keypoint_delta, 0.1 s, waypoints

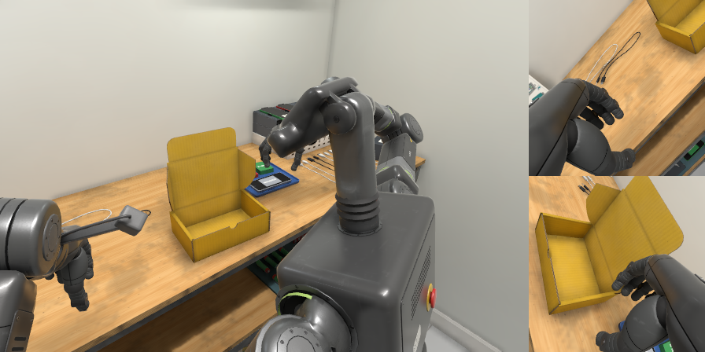R 53 372 767, -9 100 1, -99 -9 12, 56, tips 15 11 125, 21 82 125, 4 83 125, -13 83 122, -28 84 109. L -256 369 335, -3 100 7, 41 8 -91, 40, tips 15 -19 125, 21 -74 125, 4 -75 126, -13 -75 122, -27 -77 109. Base. Camera 1384, 1 47 88, 100 -3 0

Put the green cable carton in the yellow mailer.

R502511550518501487488501517t500490500i500510500m500510500r500510500l501507500 L501500499500500497497499505t500500500i500500500r500500500l500500500 B500500500
